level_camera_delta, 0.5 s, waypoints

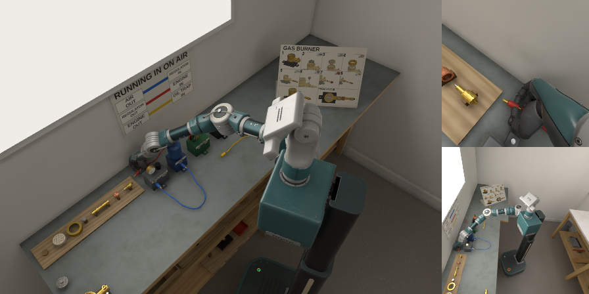R -404 1230 880, -3 96 -28, -84 13 52, 0, tips 18 35 105, 19 56 108, 7 44 63, -10 42 56, -22 42 51. Base. Camera 1227, -2 77 64, 100 3 0

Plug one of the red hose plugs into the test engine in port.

R503431498500499499500t500504498i501493496m500501498r499503498l500501499 B500501500
